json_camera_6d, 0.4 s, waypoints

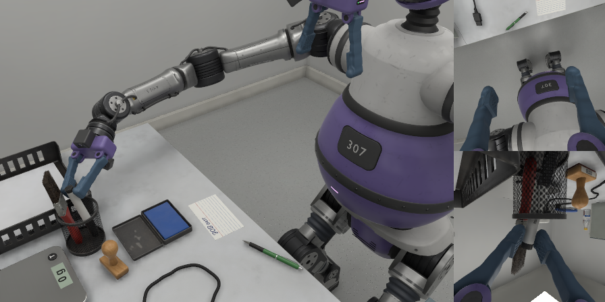R -311 79 850, -22 83 -51, 92 0 -39, 15. L 172 -159 709, -1 80 60, -59 -48 64, 100. Camera 697, 1 -80 -60
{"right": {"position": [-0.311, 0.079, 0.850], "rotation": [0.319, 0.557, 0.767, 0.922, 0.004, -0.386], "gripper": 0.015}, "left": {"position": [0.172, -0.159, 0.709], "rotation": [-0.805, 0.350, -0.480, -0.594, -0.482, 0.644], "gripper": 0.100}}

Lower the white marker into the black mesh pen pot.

{"right": {"position": [-0.311, 0.079, 0.849], "rotation": [0.319, 0.557, 0.767, 0.922, 0.004, -0.386], "gripper": 0.034}, "left": {"position": [0.172, -0.160, 0.709], "rotation": [-0.805, 0.350, -0.480, -0.594, -0.482, 0.644], "gripper": 0.100}}
